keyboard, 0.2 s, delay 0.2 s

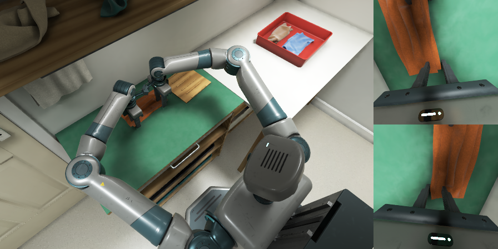R -134 889 687, -4 100 5, -67 -7 74, 40. L -257 889 558, -4 100 5, 67 7 -74, 40. Base. Camera 903, 0 85 52, 100 0 0

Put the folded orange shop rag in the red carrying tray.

R> a1 w2 x8 L> a1 w1 x7
